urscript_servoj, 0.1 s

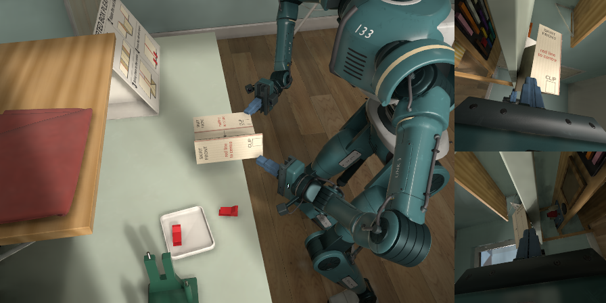R joints 47 67 -116 110 -113 -52 -110, 350 -171 1, 66 75 0, -1 1 -100, 0. L joints 46 58 -111 119 -96 -47 -130, 352 86 35, 66 -75 2, -1 3 100, 0. Torso joints 358. Base. Camera 506 904 869, -5 -72 -69, -99 12 -4
servoj([0.8284, 1.1635, -2.0255, 1.9193, -1.9683, -0.9114, -1.9231]) # right
rq_move(255) # right
servoj([0.8113, 1.0175, -1.9449, 2.0729, -1.6743, -0.8224, -2.2757]) # left
rq_move(255) # left
set_torso([0.358])
set_base([0.000, 0.000, 0.0000])

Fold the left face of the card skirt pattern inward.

servoj([0.8302, 1.1633, -2.0258, 1.9204, -1.9682, -0.9074, -1.9187]) # right
servoj([0.7878, 0.9703, -1.9404, 2.0268, -1.6656, -0.8270, -2.2913]) # left
rq_move(254) # left
set_base([0.000, 0.000, -0.0003])
